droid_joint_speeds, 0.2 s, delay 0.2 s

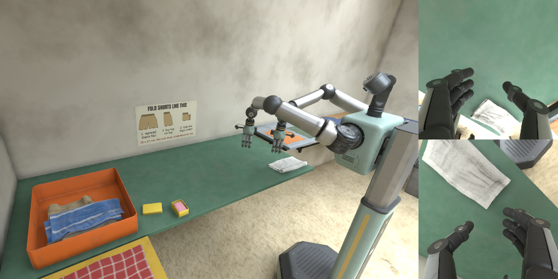R joints 113 -9 -114 83 -70 21 50, 508 84 165, 8 -7 -99, -66 74 -11, 53, tips 0 -36 145, 23 35 147, 0 34 146, -23 35 147. L joints 110 27 -122 73 -67 23 -91, 658 219 168, 7 -7 -100, 65 -75 9, 53, tips 0 36 145, 23 -35 147, 0 -35 146, -23 -35 147. Torso joints 726. Base. Camera -334 1293 830, 73 -55 -42, -57 -82 7

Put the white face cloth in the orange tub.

[0.00, 0.02, 0.01, 0.03, 0.00, -0.01, 0.01, 0.58, 0.000, 0.000, 0.000, 0.000, 0.000, 0.000, 0.000, 0.000, 0.000, 0.000, 0.000, 0.000, 0.01, 0.00, 0.01, 0.02, 0.00, -0.01, 0.01, 0.58, 0.000, 0.000, 0.000, 0.000, 0.000, 0.000, 0.000, 0.000, 0.000, 0.000, 0.000, 0.000, 0.000, 0.001, 0.002, 0.00]
